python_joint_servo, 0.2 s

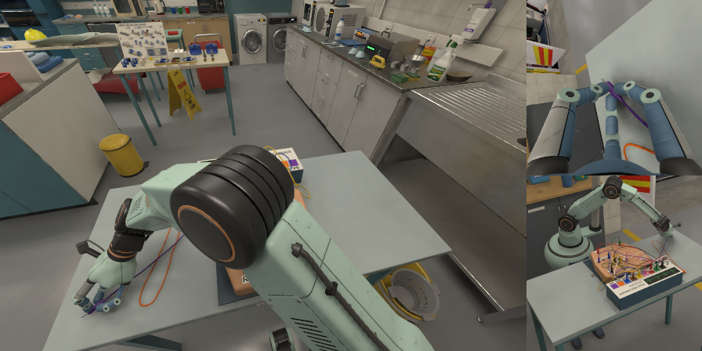R joints -47 38 88 51 49 65, 254 559 26, -40 58 -71, 40 -58 -71, 10, tips 0 -18 146, 11 1 145, -10 0 145. Torso joints 186. Base. Head -13 46. Camera 56 192 587, 68 -16 -72, -22 -97 0
arm.servo_j([-0.824, 0.668, 1.539, 0.898, 0.852, 1.143])
arm.gripper.move(0.010)
arm.move_thumb(0.000, -0.018, 0.146)
arm.move_index(0.011, 0.001, 0.145)
arm.move_middle(-0.010, 0.000, 0.145)
torso.move(0.186)
base.move(0.000, 0.000, 0.000)
head.move(-0.225, 0.799)

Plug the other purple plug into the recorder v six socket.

arm.gripper.move(0.000)
arm.move_index(-0.005, 0.000, 0.138)
arm.move_middle(0.005, -0.001, 0.138)
head.move(-0.223, 0.799)
